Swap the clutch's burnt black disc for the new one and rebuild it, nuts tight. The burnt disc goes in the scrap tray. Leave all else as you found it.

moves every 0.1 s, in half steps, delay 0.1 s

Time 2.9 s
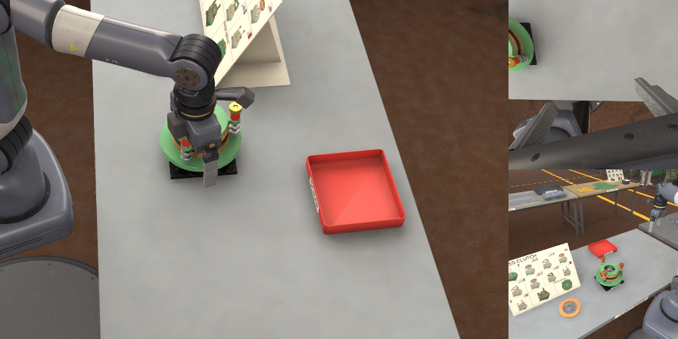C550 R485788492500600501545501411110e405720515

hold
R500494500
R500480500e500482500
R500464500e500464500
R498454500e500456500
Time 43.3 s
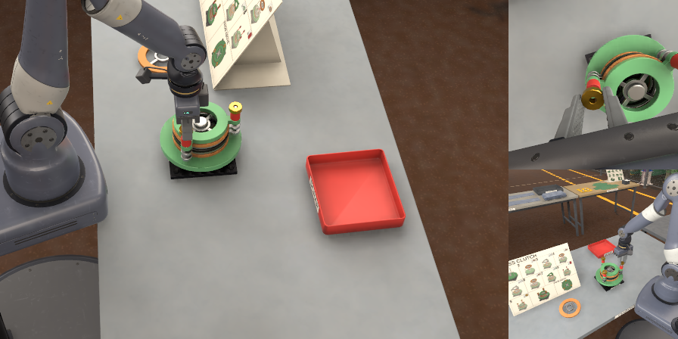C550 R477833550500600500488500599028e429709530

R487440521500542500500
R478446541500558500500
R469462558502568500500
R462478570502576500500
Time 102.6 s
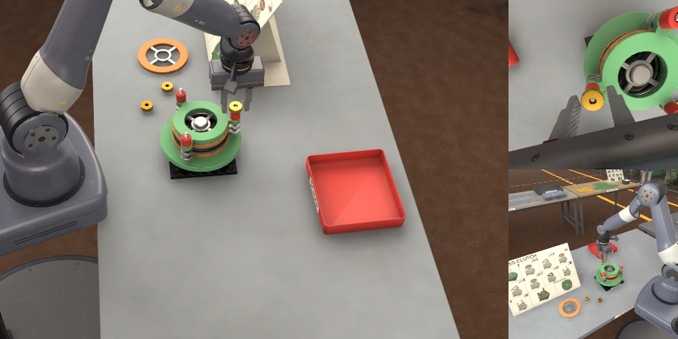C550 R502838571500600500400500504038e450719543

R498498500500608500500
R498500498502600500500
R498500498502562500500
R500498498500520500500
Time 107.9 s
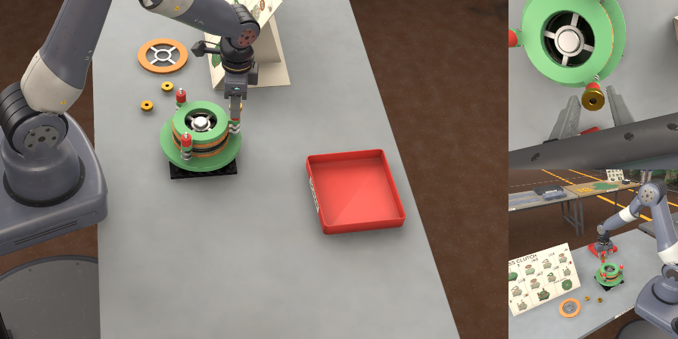C550 R502837571500600500522500598038e450719543

R500500498500608500500
R500500498502606500500
R500498498502608500500
R498498500500608500500
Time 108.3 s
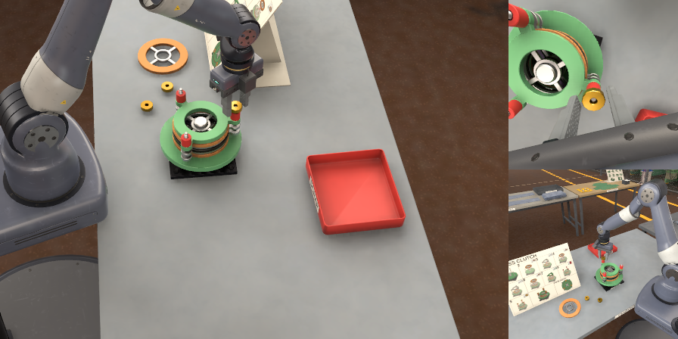C550 R502837571500600500586500550038e450719543

R498500500500608500500
R500500498500608500500
R500498498502608500500
R500498498502606500500
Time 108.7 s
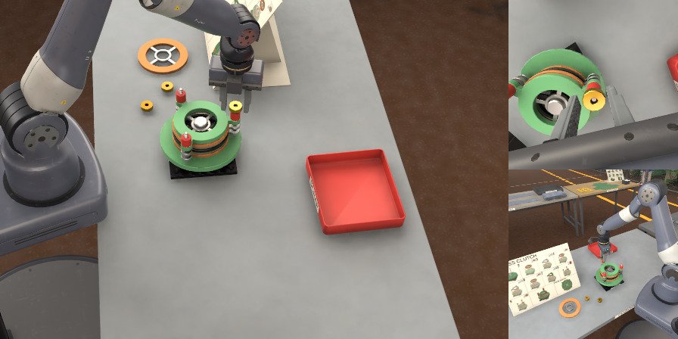C550 R502837571500600500592500461038e450719543

R498498498500608500500
R498500498500610500500
R500500500500608500500
R500500498502610500500
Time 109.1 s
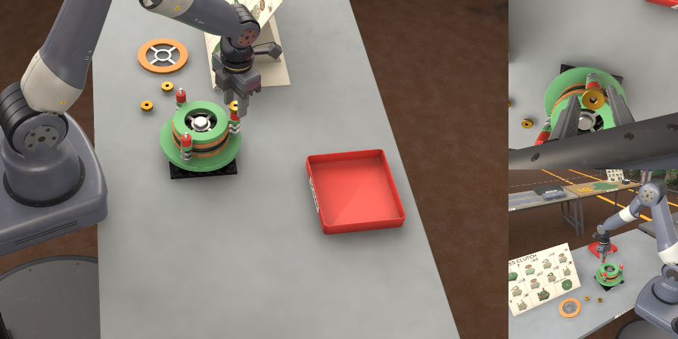C550 R502837571500600500544500410038e450719543

R500498498502608498500
R498498498500606500500
R498498500500608500500
R500500500502608500500
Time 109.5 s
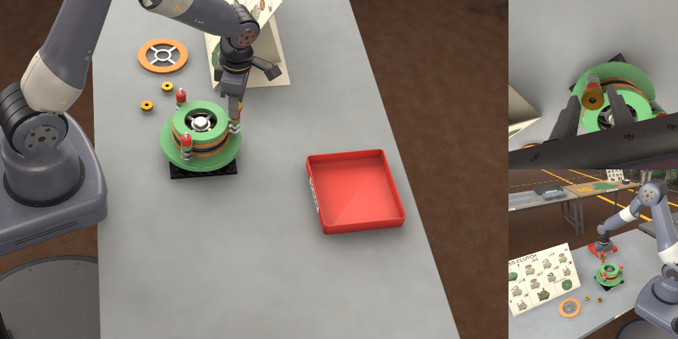C550 R502837571500600500464500407038e450719543

R500500498502610500500
R500498498500608500500
R498498498500606500500
R498500498502608498500
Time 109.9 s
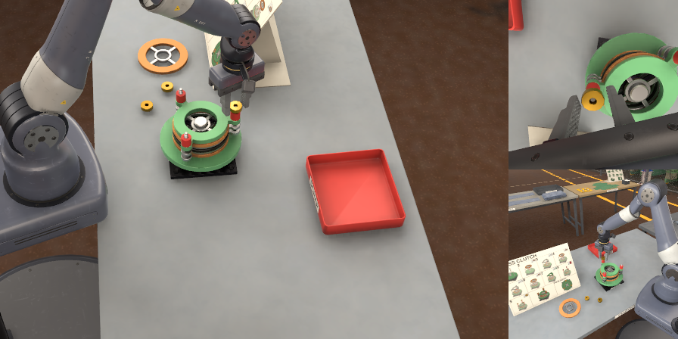C550 R502837571500600500407500463038e450719543

R500500498502608498500
R500498500500606500500
R500498500500608500500
R498498498502600500500
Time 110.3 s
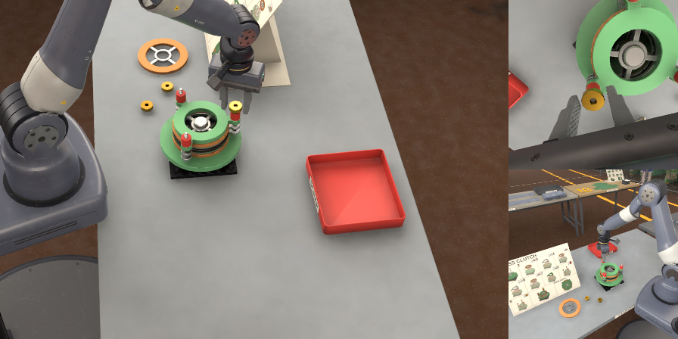C550 R502837571500600500410500543038e450719543

R498498498502562500500
R500500498500522500500
hold
R498500498500500500462
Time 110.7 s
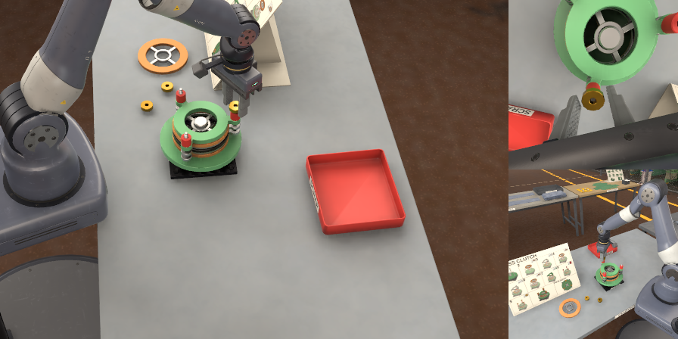C550 R502837571500600500433500574038e450719543

R498498498
hold
hold
R500498500500492500500
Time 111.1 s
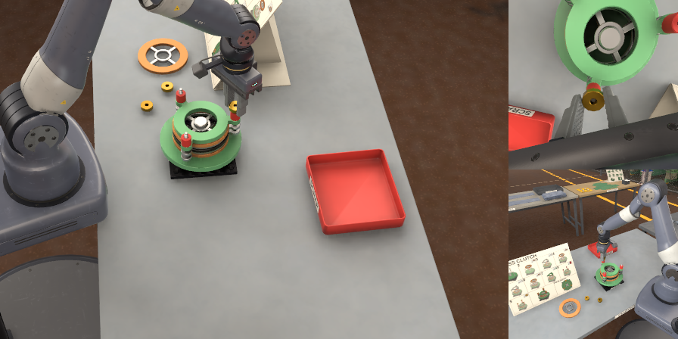C550 R502837571500600500433500574029e450719543

R500498500500454500500
R500498500500412500500
R500498500500396500500
R498498500500394500500
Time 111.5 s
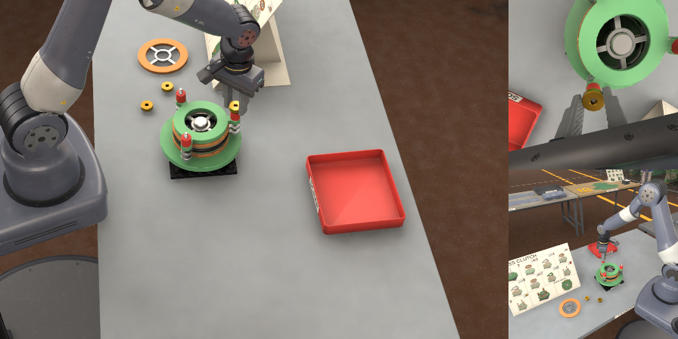C550 R502837570500600500407500538028e450719543

R498498500498392500500
R498498500498392500500
R498498500500392500500
R498498500500390500500
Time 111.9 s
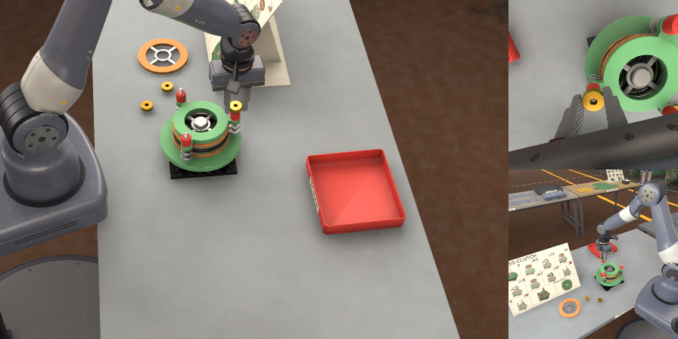C550 R503837570500600500409500459028e450719543

R498498500500390500500
R496498500500392500500
R496498500498392500500
R496498500498392500500
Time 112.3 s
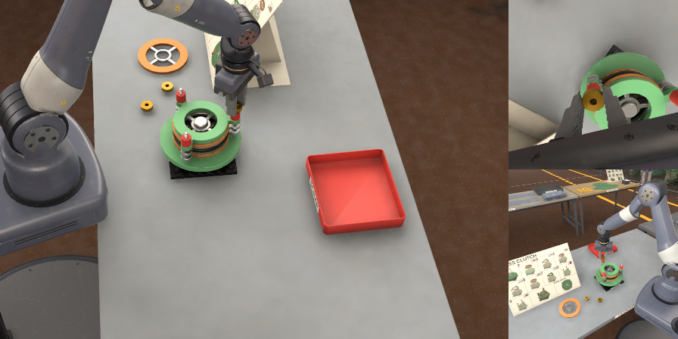C550 R503837571500600500468501405028e450719543

R496498498498390500500
R496498498498394500500
R496498498498390500500
R496498498498390500500
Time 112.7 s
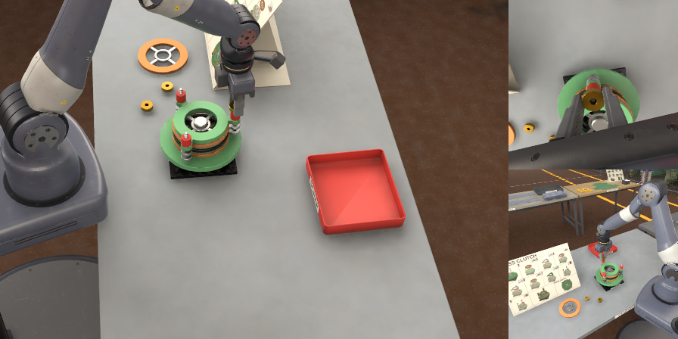C550 R503837571500600501548501412028e449719542

R496498498496390500500
R496498498496392500500
R498498498498390500500
R498498498498392500500
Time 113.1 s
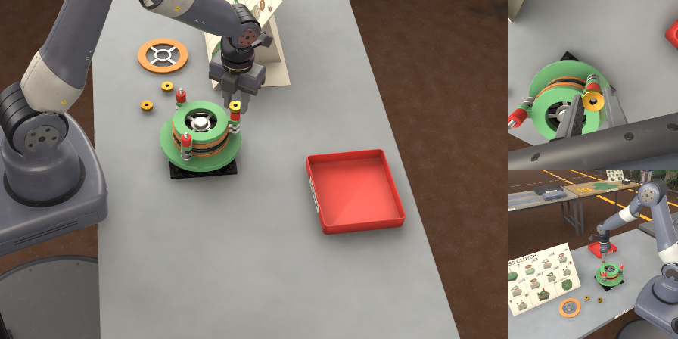C550 R503837571500600500597500475028e450719543

R498498496498390500500
R498498496500392500500
R498498498500392500500
R498498498498392498500
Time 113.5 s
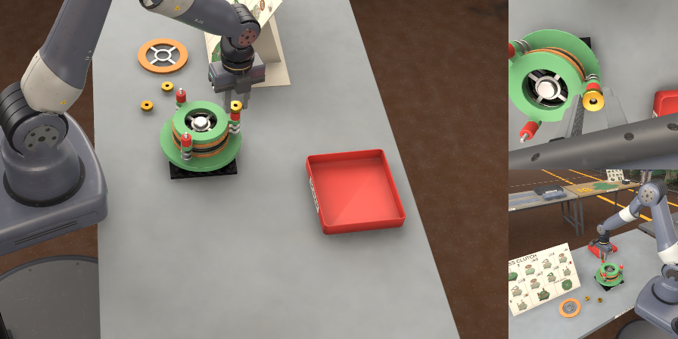C550 R502837571500600500584500555028e450719543

R500498498498392498500
R500498498498392500500
R500498498500392500500
R500498498498400500500
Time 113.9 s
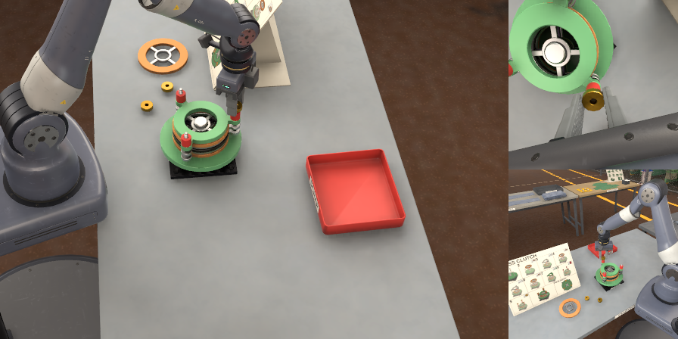C550 R502837571500600500516500599028e449719543

R500498498498436500500
hold
hold
R500498498500500500500
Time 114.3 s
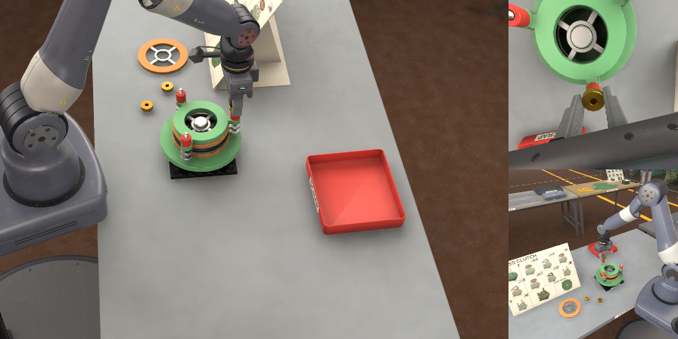C550 R502837571500600500478500598028e449719543

hold
hold
R500498500500500500510
hold
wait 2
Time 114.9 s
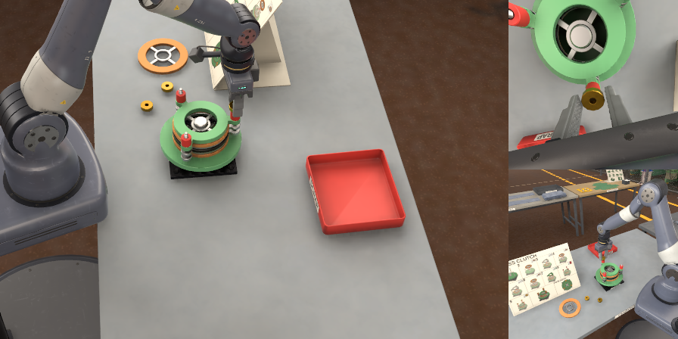C550 R502837571500600500478500598038e449719543

R498500498500508500500
R498500498500546500500
R500498498500586500500
R500498498500604500500
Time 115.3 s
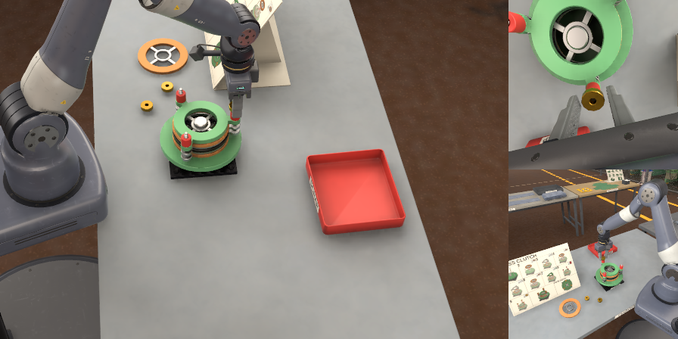C550 R502837571500600500502500600038e449719543

R498500498500610500500
R498500498502606500500
R500498498502608498500
R500498498500608500500
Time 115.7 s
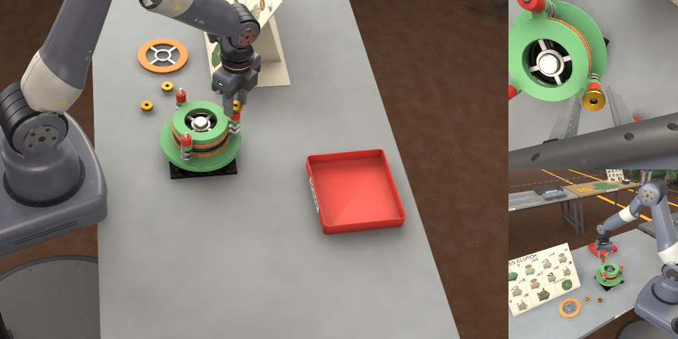C550 R502837571500600500574500567038e449719542

R498498500500608500500
R500500500500608500500
R500500498502610500500
R500500498502608500500
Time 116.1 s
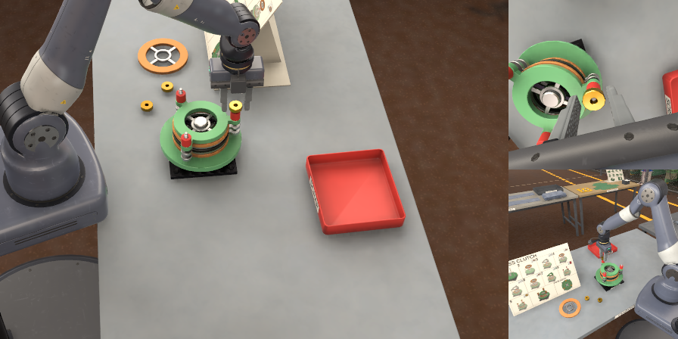C550 R502837571500600500600500491038e449719543

R498498498500606500500
R498498498500610500500
R500498498502608500500
R500498498502608500500
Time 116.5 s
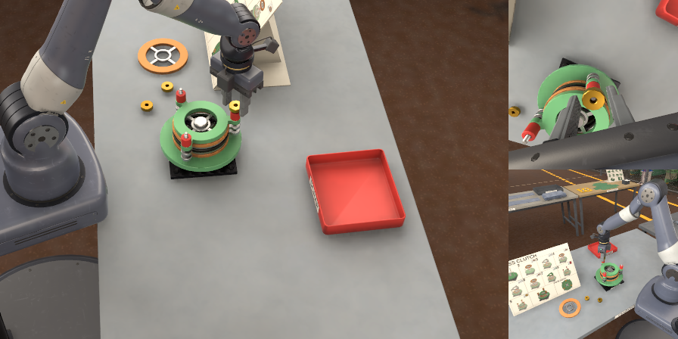C550 R502837571500600500561500421038e449719543

R498500500500608500500
R498500500500608500500
R500498498502608500500
R500498498502608498500
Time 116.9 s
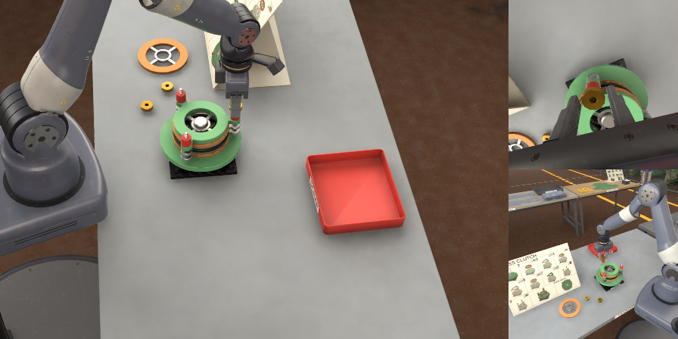C550 R502837571500600500483500402038e449719543

R498500498500606500500
R498500498500608500500
R500498498502608500500
R500498500502610500500
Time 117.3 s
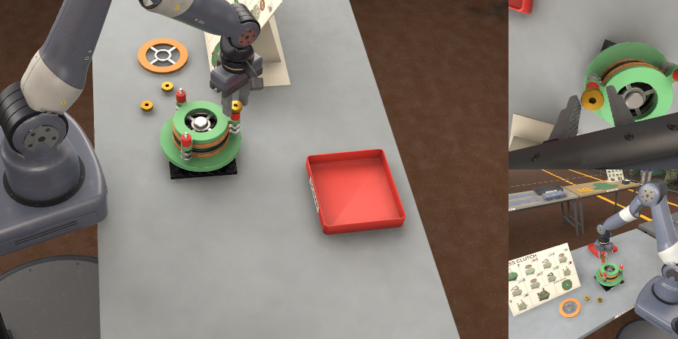C550 R502837571500600500417500445038e449719543

R500498500500608500500
R498500498500606500500
R498500498500608498500
R500498498500608498500
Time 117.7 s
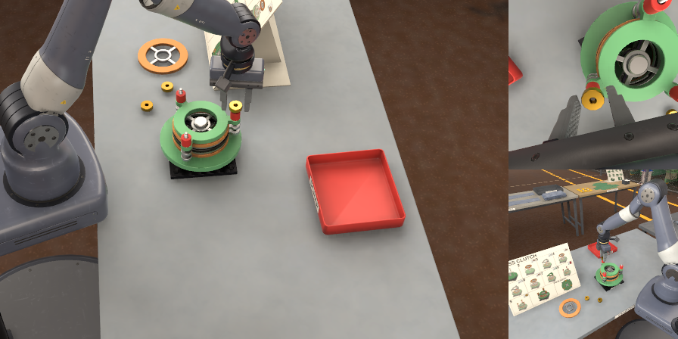C550 R502837571500600500403500524038e449719543

R500498500502602500500
R500498498502562500500
hold
R498500498500502500500
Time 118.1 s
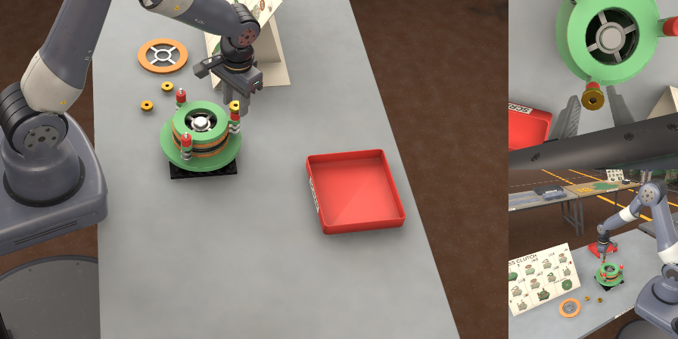C550 R502837571500600500432500574038e449719542

R498500500500500500462
hold
hold
hold
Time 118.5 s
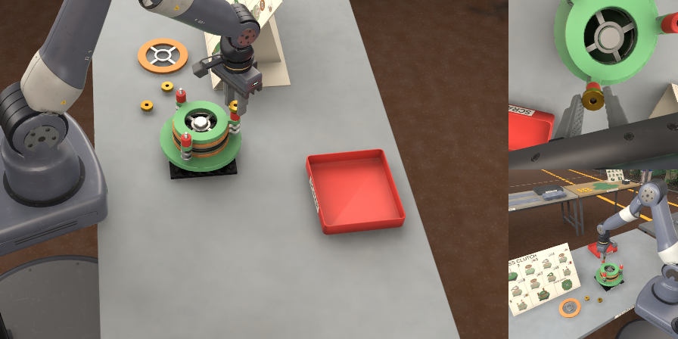C550 R502837571500600500433500574029e449719543

R498498498500492500500
R498498498500454500500
R498498498500414500500
R498498500498396500500
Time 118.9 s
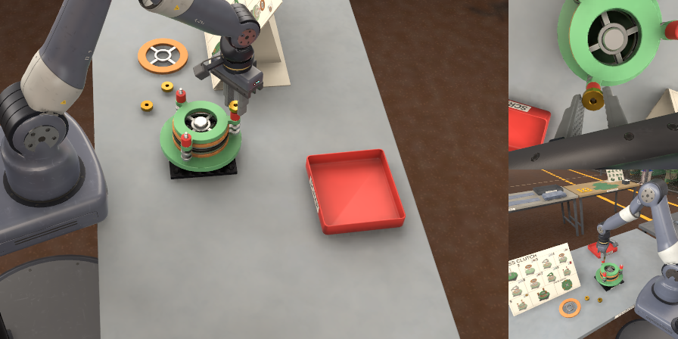C550 R502837571500600500416500555028e449719542

R498498500498394500500
R498498500500392500500
R498498500500390500500
R498498500500392500500
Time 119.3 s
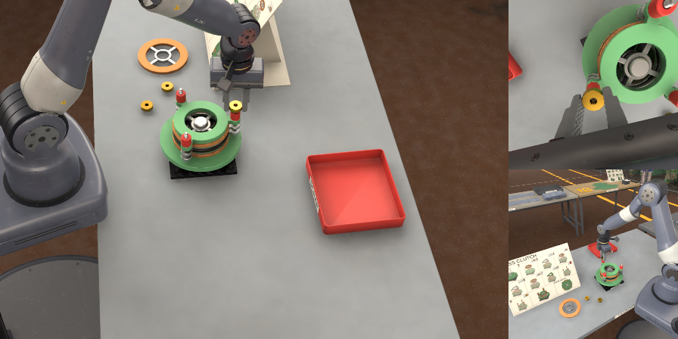C550 R503837571500600500402500478028e449719543

R498498500498392500500
R498498500498392500500
R498498500500390500500
R498498498500390500500
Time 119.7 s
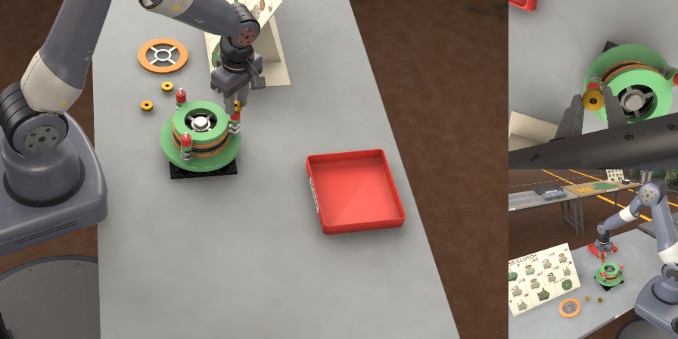C550 R503837571500600500450500413028e449719542

R498498498498392500500
R498498498498394500500
R498498498498394500500
R498498498498392500500
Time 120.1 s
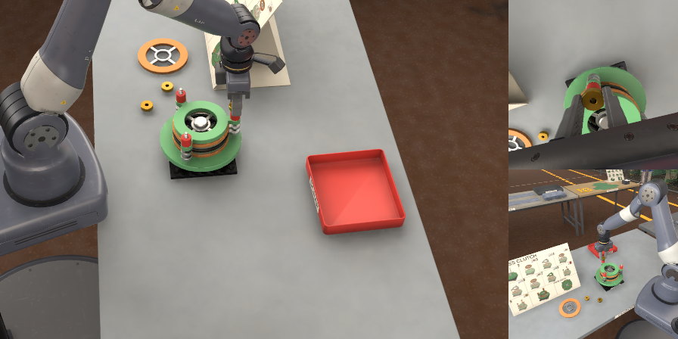C550 R503837571500600501530501405028e449719542

R498498498498392500500
R498498498496392500500
R498498498498390498500
R498498498498392498500
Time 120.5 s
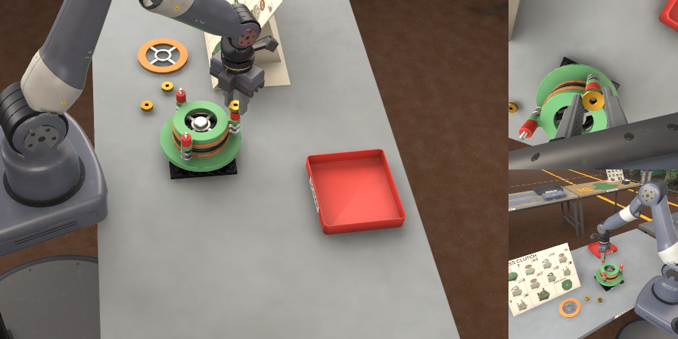C550 R503837571500600500591501458028e449719542

R498498498498394498500
R498498498498392500500
R498498498498392500500
R498498498500392500500
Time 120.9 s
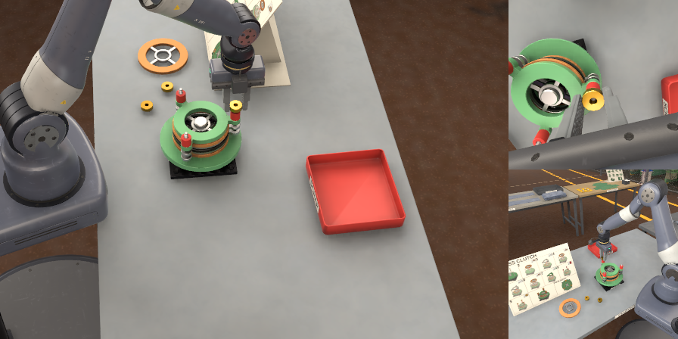C550 R502837571500600500589500546028e449719543

R498498498500392500500
R500498498500392500500
R500498498500392500500
R500498498500390500500
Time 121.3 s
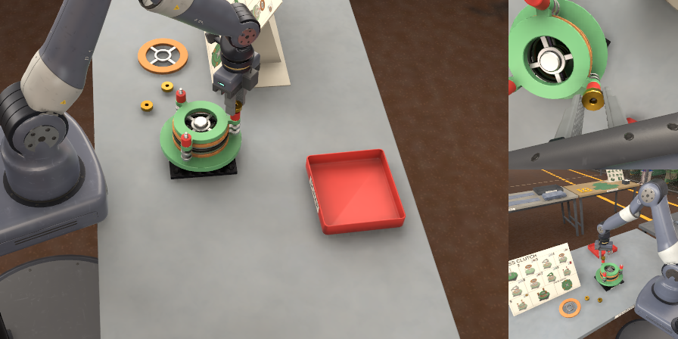C550 R502837571500600500536500593028e449719542

R500498500500402498500
R500496500500436498500
R498494498
hold
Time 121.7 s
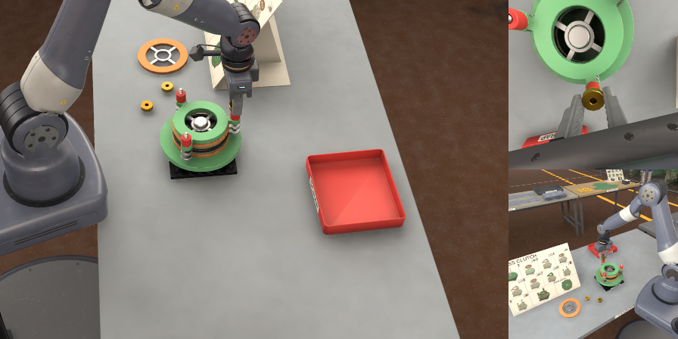C550 R502836571500600500478500598028e449718542

hold
hold
R500486498
R500472498500504500500
R504458492500522500500
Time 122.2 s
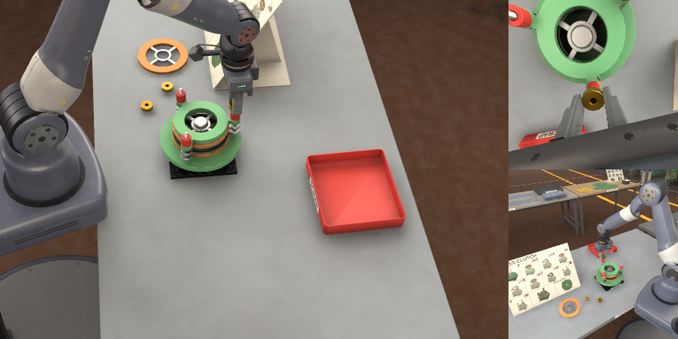C550 R502834571500600500479500598028e447717541

R509452485500544500500
R520466471500560500500
R530488458500570500500
R534508454500576500500
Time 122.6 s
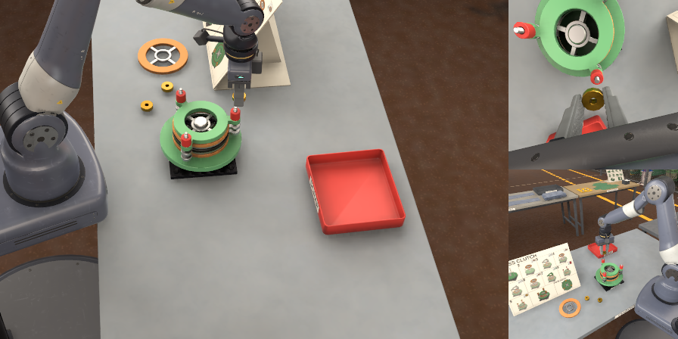C550 R506827566500600500514500599028e446716538

R532522454500582500500
R530530456500586500500
R530532458500590498500
R528534460500592498500
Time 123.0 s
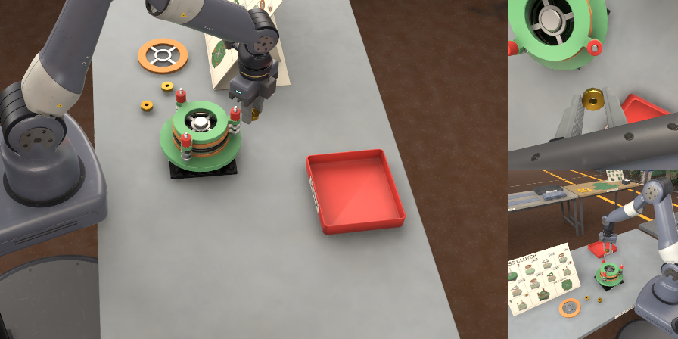C550 R513832557500600500571500570028e453719535

R528536460500594500500
R526538463502596500500
R526538463500596498500
R526540465500596498500
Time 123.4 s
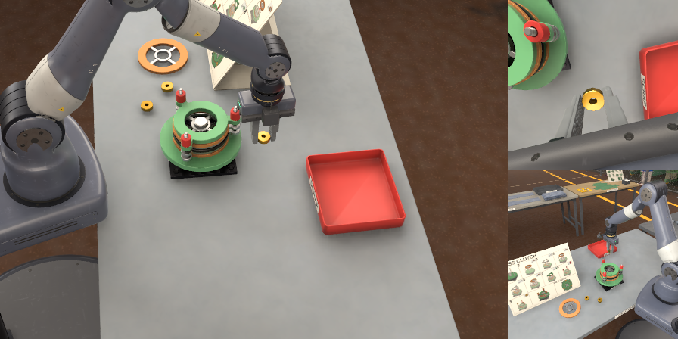C550 R519840548500600500600500505028e461724533

R524542467500594500500
R522544467500590500500
R522548469500590498500
R519550473500584498500
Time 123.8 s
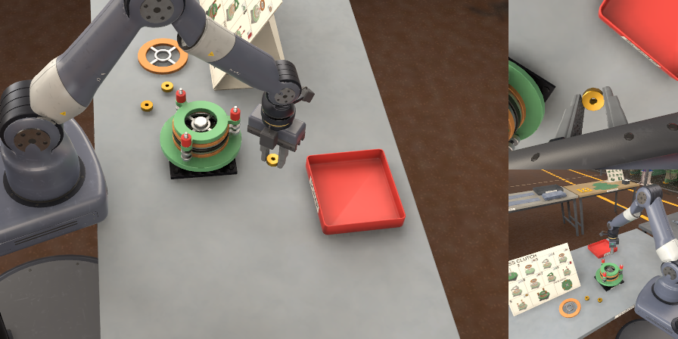C550 R525850541500600500579500438028e470731531

R515550475502578498500
R511554479502572500500
R509554485500562500500
R506548492500544500500
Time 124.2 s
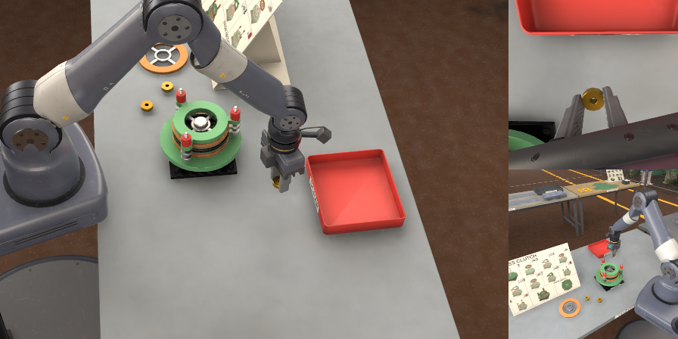C550 R528862536499600500532500405028e477739529

R502538496500528498500
R498524498
R498514500500504500500
R498506500
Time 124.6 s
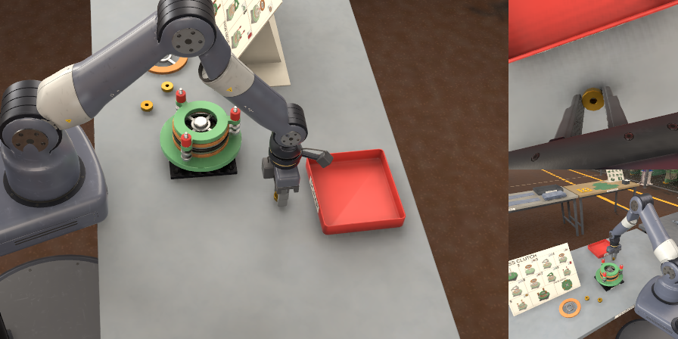C550 R529870535500600500515500401028e480743529

hold
hold
R498498500
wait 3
R500498498500500500514
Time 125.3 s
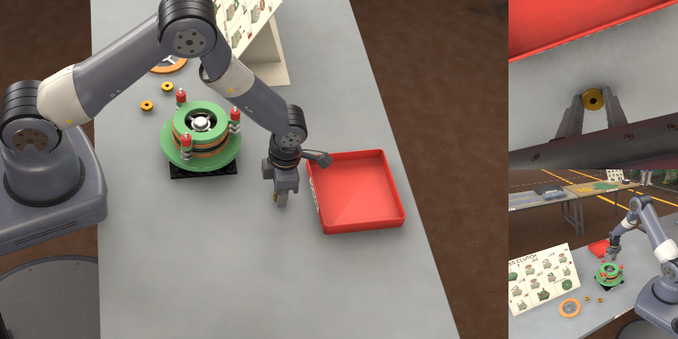C550 R529870536500600500515500401028e480743529

hold
hold
R498500500
R498496500
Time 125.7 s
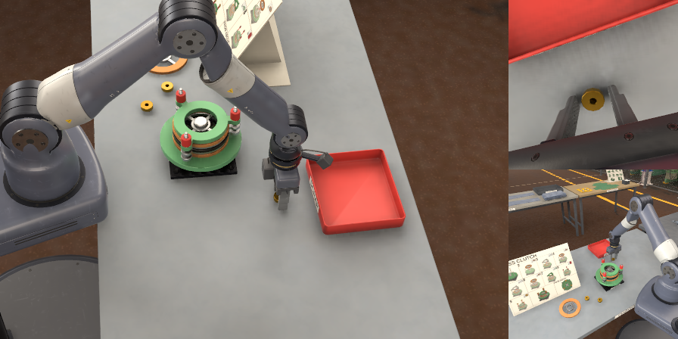C550 R529870535500600500514500401042e480743529

R498484500
R498464500500500500493
R496438500
R490416501
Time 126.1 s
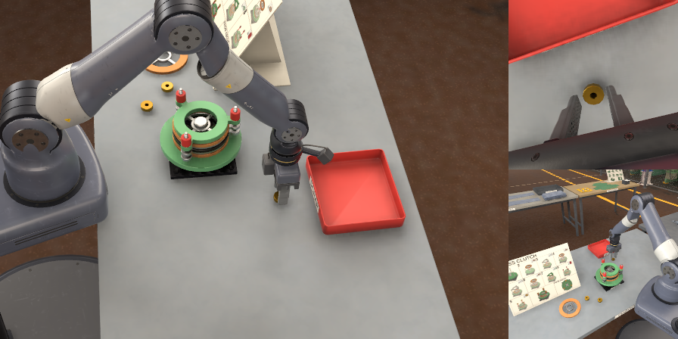C550 R529863536500600500515500401035e477738529

R480400503
R468400508
R455408512
R441420515
